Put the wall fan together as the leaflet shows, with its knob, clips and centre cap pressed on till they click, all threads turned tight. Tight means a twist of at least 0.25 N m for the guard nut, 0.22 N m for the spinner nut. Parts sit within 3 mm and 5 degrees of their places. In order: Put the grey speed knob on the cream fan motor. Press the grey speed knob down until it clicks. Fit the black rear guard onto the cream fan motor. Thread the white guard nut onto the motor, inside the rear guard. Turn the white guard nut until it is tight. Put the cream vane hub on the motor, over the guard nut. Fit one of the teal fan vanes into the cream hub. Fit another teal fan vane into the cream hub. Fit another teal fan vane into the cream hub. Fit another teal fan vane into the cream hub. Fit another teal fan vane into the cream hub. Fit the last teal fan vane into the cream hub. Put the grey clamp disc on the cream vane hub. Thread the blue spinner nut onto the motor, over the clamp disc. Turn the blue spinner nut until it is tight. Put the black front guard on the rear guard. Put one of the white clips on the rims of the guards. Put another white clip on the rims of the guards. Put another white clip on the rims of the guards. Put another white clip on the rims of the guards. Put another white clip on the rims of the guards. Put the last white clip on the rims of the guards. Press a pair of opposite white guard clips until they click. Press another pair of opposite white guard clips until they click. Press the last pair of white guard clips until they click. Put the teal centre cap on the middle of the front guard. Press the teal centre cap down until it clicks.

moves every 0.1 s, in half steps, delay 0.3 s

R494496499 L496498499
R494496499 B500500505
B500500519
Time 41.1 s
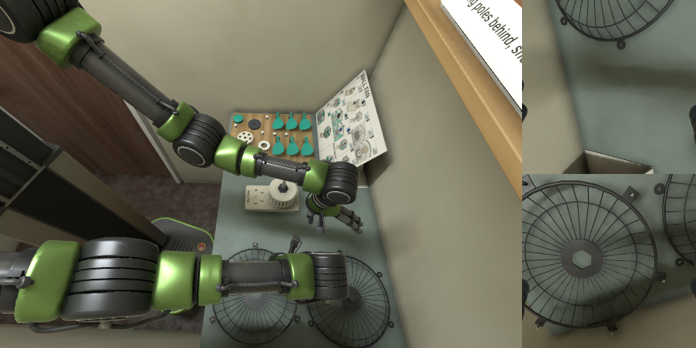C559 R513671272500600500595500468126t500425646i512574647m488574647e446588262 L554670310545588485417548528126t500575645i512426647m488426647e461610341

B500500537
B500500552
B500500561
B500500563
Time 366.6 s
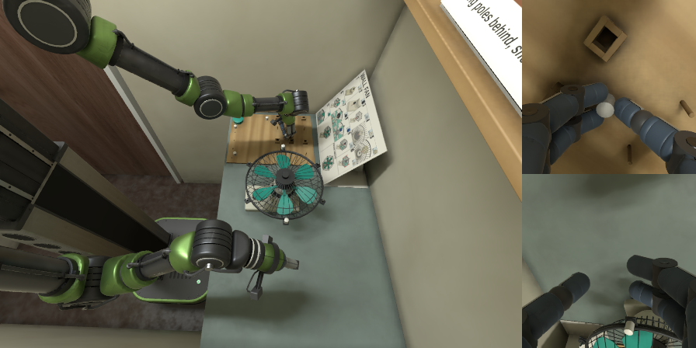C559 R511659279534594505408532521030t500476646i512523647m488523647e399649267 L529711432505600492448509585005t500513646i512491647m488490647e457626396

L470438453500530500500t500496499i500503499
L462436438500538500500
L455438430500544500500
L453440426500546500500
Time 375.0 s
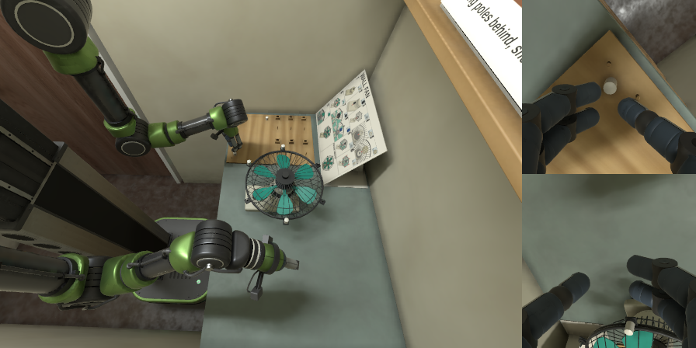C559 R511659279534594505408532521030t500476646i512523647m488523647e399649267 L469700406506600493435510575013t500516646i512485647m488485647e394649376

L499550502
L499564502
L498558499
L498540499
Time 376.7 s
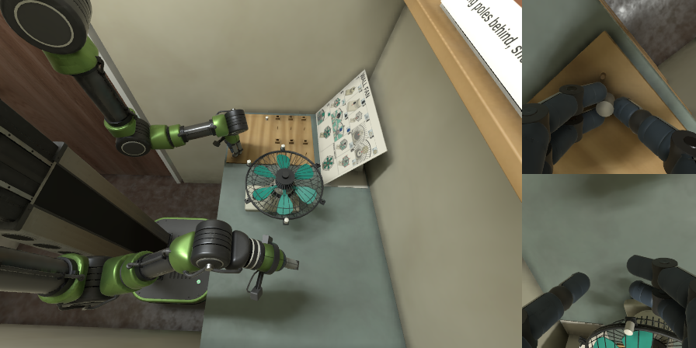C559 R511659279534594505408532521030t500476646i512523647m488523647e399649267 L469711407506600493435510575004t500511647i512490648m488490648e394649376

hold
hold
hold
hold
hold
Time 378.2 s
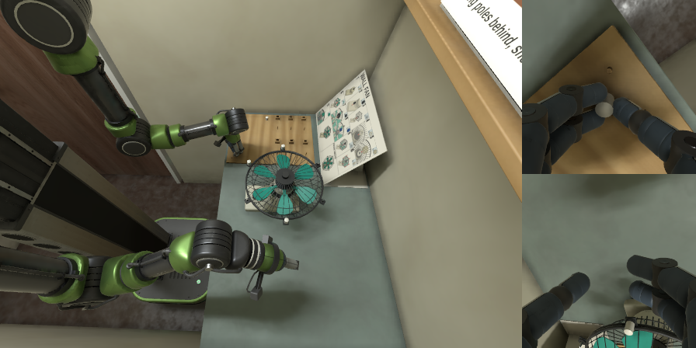C559 R511659279534594505408532521030t500476646i512523647m488523647e399649267 L473708407512599495429512570003t500511646i512490647m488490647e395649376

L612490515493418461500
L610488518488418462500
L608486522482418468500
L604482524477418475500
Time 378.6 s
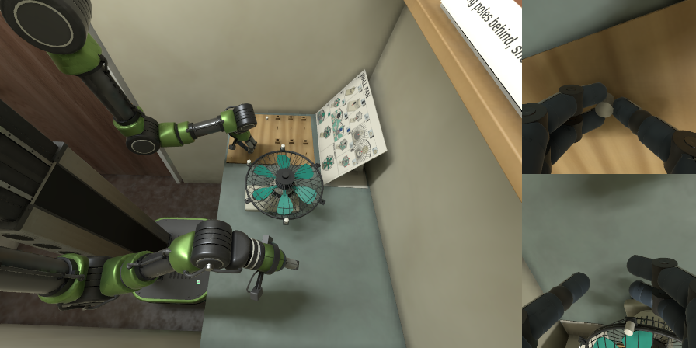C559 R511659279534594505408532521030t500476646i512523647m488523647e399649267 L490706408532595505411528536003t500511646i512490647m488490647e404649379

L603476524474418480500
L597470521472418485500
L593460512469418491500
L590450499466418496500
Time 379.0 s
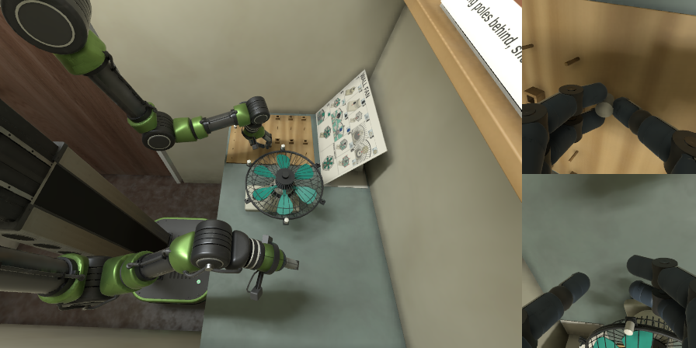C559 R511659279534594505408532521030t500476646i512523647m488523647e399649267 L508704412543590512411544490003t500511646i512490647m488490647e417647383

L587440480465420498500
L585430463464420500500
L581422443465420502500
L578414428465422502500
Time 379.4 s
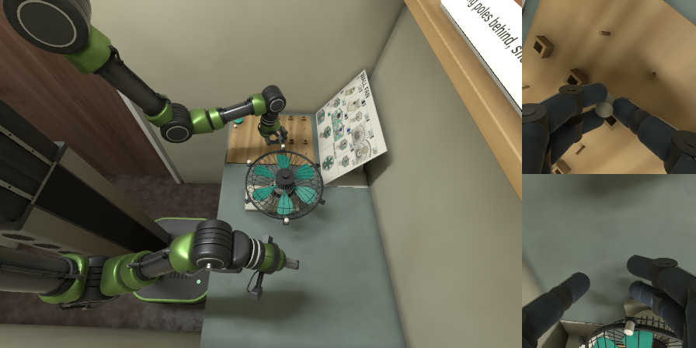C559 R511659279534594505408532521030t500476646i512523647m488523647e399649267 L523697413540591516427541445003t500511646i512490647m488490647e431642388

L573410416468424506500
L565408410470426509500
L555410402473428518500
L543418394478430529500
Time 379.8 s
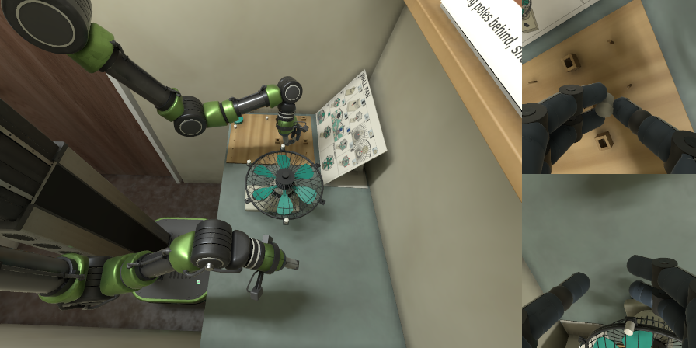C559 R511659279534594505408532521030t500476646i512523647m488523647e399649267 L536684403532594514459527413003t500511646i512490647m488490647e442637389

L536430386483436534500
L534444378488442532500
L532456381492450525500
L528468397495460518500
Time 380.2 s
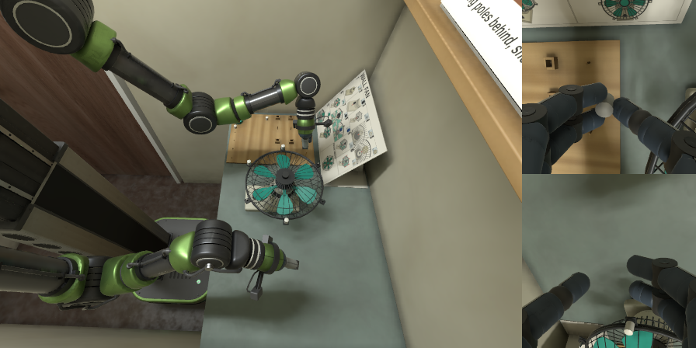C559 R511659279534594505408532521030t500476646i512523647m488523647e399649267 L544671387514598511493512401003t500511646i512490647m488490647e454630385

L520478427497472510500
L510486458
L503494481499492502500
L500496496
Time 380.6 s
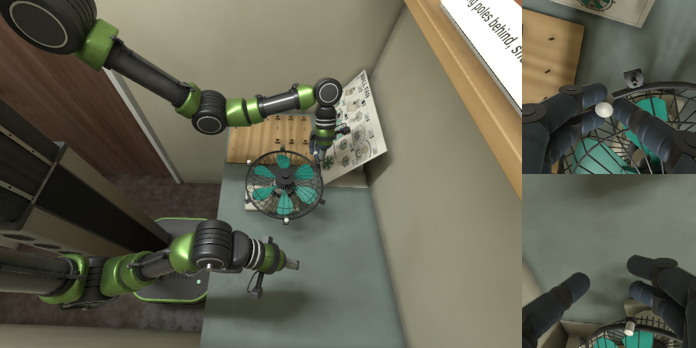C559 R511659279534594505408532521030t500476646i512523647m488523647e398649267 L549666370499600510516510402003t500511646i512490647m488490647e461624379

hold
hold
hold
L500502500
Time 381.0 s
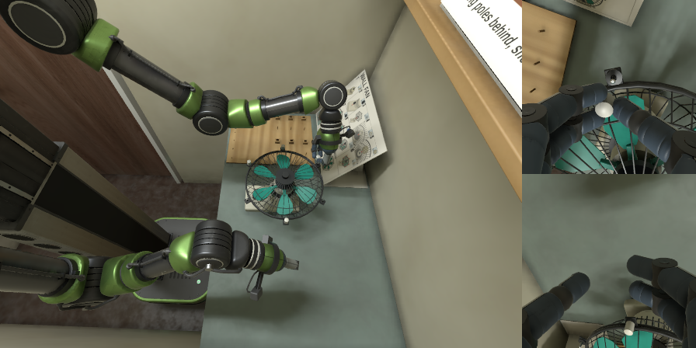C559 R511659279534594505408532521030t500476646i512523647m488523647e398649267 L550665367498600509519510402003t500511646i512490647m488490647e462624378

L503506499499500502500
L504510500
L504512500500500504500
L504514500
L505512498
L505512498501500503500
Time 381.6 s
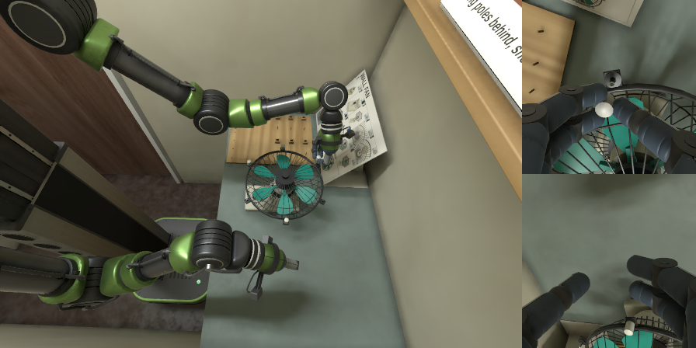C559 R511659279534594505408532521030t500476646i512523647m488523647e398649267 L550666367497600509519509402003t500511646i512490647m488490647e463623378

L505510498
L503510499500500504500
L501510498499500502500
L498508499
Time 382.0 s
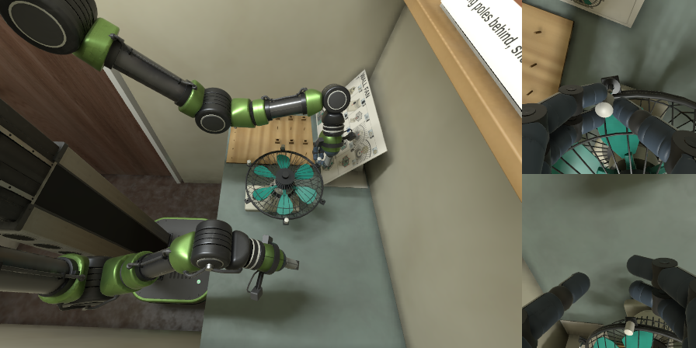C559 R511659279534594505408532521030t500476646i512523647m488523647e398649267 L552669367495599509519510402003t500511646i512490647m488490647e465621378

hold
L497504501
hold
L498504499
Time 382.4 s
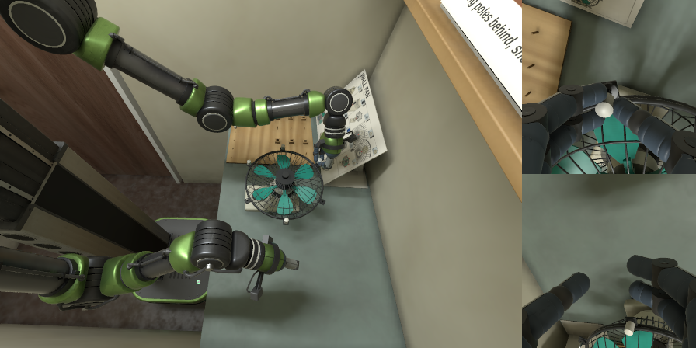C559 R511659279534594505408532521030t500476646i512523647m488523647e398649267 L552670367494599509519510402003t500511646i512490647m488490647e466620378

L498504499
L498506499
L498506499
L497506501
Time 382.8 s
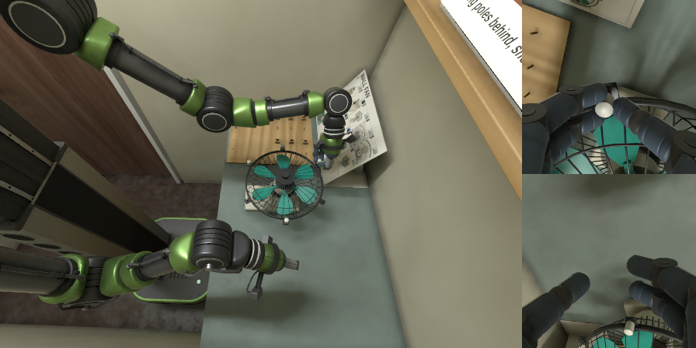C559 R511659279534594505408532521030t500476646i512523647m488523647e398649267 L552671367494599509519510402003t500511646i512490647m488490647e466620378

L497504501
hold
hold
L498500499
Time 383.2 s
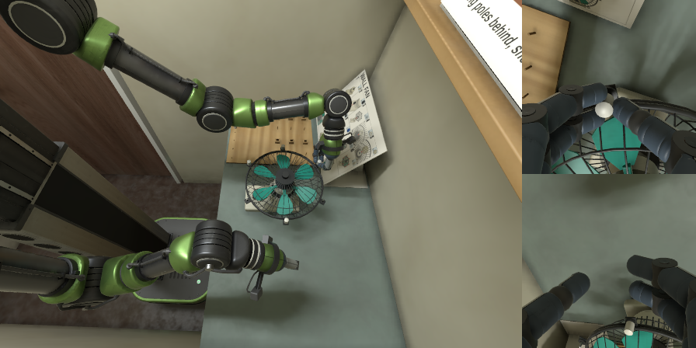C559 R511659279534594505408532521030t500476646i512523647m488523647e398649267 L552672367494599509519510402003t500511646i512490647m488490647e466620378

hold
hold
hold
Lt500498499i500501500m500501500
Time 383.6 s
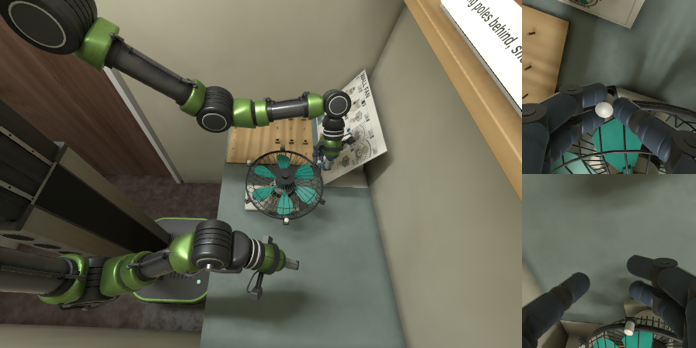C559 R511659279534594505408532521030t500476646i512523647m488523647e398649267 L552673367494599509519510402003t500511646i512490647m488490647e466620378

Lt500499500i500501500m500501500
Lt500501500i500499500m500499500
L497496501t500503500i500497500m500497500
Lt500504500i500496500m500496500
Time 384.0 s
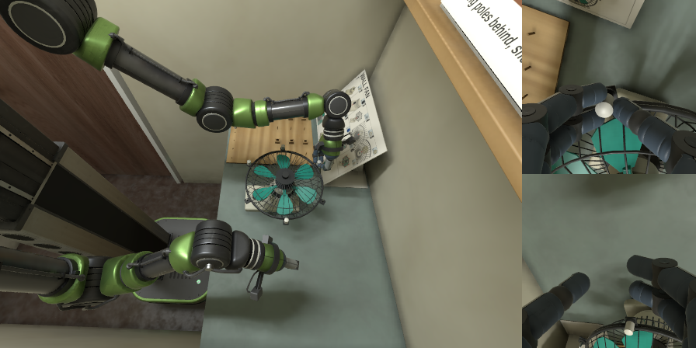C559 R511659279534594505408532521030t500476646i512523647m488523647e398649267 L552673367494599509519510402004t500511646i512489647m488489647e466620378

Lt500504500i500496500m500496500
hold
Li500499500
hold
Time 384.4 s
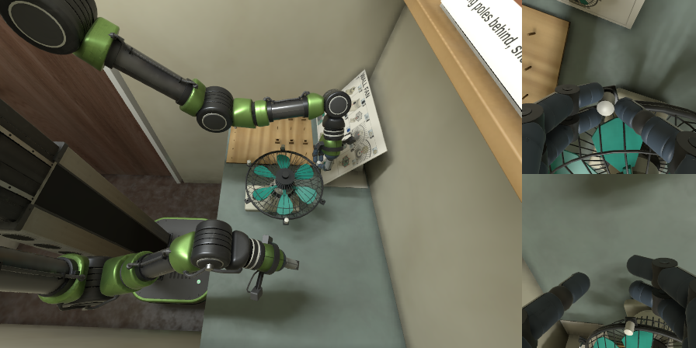C559 R511659279534594505408532521030t500476646i512523647m488523647e398649267 L552673367494599509519510402012t500515646i512486647m488486647e466620378

hold
L495488502
L489466508500496500500
L476456526500488500500
L452468554500474500500
L429490581500462500500
